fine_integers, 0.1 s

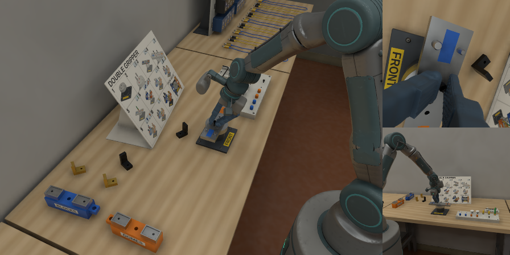R 568 -136 963, 33 7 -94, 92 22 34, 8. Base. Camera 152 609 1695, 42 -61 -67, -81 -59 3
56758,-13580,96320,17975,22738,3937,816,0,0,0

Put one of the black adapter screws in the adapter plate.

56797,-13577,96087,17976,22735,3935,34,0,-1,0
